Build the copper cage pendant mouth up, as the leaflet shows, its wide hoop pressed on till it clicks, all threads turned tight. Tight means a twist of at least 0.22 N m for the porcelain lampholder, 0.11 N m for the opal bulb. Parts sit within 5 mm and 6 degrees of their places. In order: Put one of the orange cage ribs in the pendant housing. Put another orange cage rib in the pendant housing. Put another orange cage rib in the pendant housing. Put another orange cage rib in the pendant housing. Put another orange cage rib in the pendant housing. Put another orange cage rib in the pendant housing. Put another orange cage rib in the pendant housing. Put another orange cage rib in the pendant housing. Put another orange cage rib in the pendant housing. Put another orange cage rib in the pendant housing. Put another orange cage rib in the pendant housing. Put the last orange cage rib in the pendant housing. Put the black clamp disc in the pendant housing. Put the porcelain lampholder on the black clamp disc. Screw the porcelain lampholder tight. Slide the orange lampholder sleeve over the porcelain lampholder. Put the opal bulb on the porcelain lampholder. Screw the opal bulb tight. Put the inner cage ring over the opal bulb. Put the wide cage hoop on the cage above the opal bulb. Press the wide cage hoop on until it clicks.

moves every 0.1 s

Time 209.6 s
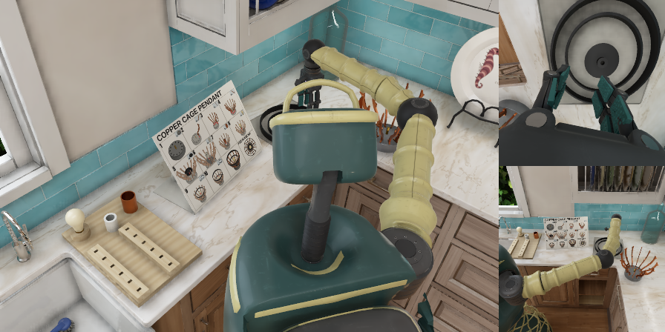C542 R560759625500600498454501589052e627700525

R470537514502499500500e469520511
R477530510
R487522506
R495515502
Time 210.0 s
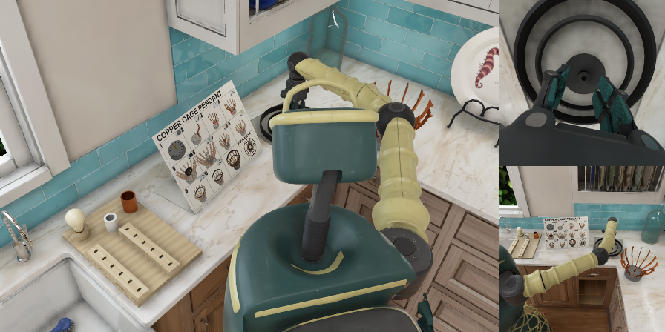C542 R550773629500600499453500588052e615707529

R499507500
hold
hold
hold
hold
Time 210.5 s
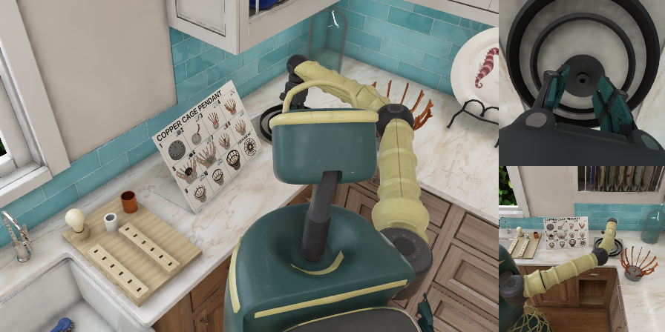C542 R549775629499600500453500588052e615708529

R501500500
hold
R501499500
R500499500
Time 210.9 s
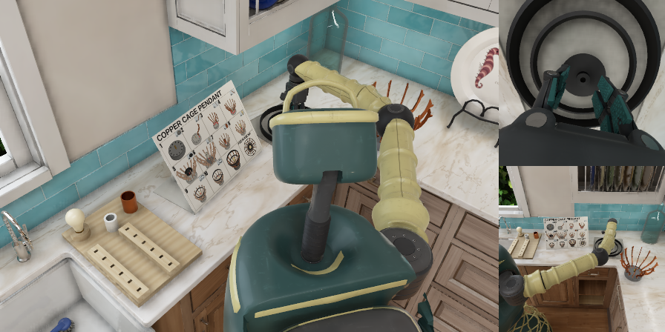C542 R550775630499600500453500589052e616708529

hold
hold
R499503500
R498508501
R497514501
